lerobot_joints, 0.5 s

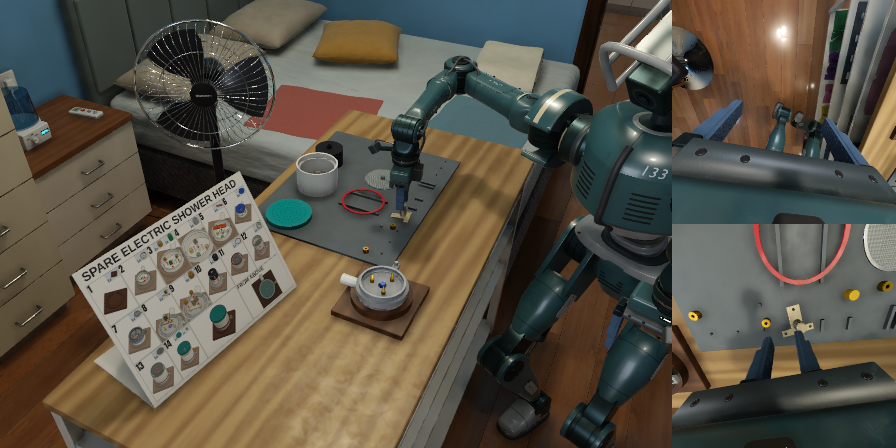R joints 80 98 -84 122 -91 86 80, 305 -434 879, -1 0 -100, -83 -56 1, 30. L joints 135 52 -123 102 -64 89 -125, 435 276 1037, 0 0 -100, 22 -98 0, 110. Torso joints 326. Base. Camera 1212 490 1802, -47 -63 -61, -80 60 0
{"right_j1.pos": 79.6, "right_j2.pos": 98.3, "right_j3.pos": -83.5, "right_j4.pos": 122.5, "right_j5.pos": -90.7, "right_j6.pos": 86.3, "right_j7.pos": 80.1, "right_grip.pos": 27, "left_j1.pos": 135.2, "left_j2.pos": 52.4, "left_j3.pos": -122.8, "left_j4.pos": 102.5, "left_j5.pos": -63.9, "left_j6.pos": 89.5, "left_j7.pos": -125.1, "left_grip.pos": 100, "t1.pos": 326.1, "forward.pos": 0.0, "left.pos": 0.0, "turn_left.pos": 0.0}

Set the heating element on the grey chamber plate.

{"right_j1.pos": 79.9, "right_j2.pos": 101.7, "right_j3.pos": -86.5, "right_j4.pos": 123.2, "right_j5.pos": -91.8, "right_j6.pos": 83.8, "right_j7.pos": 76.7, "right_grip.pos": 27, "left_j1.pos": 135.3, "left_j2.pos": 52.3, "left_j3.pos": -122.8, "left_j4.pos": 102.5, "left_j5.pos": -63.9, "left_j6.pos": 89.6, "left_j7.pos": -125.1, "left_grip.pos": 100, "t1.pos": 325.5, "forward.pos": 0.0, "left.pos": 0.0, "turn_left.pos": 0.0}
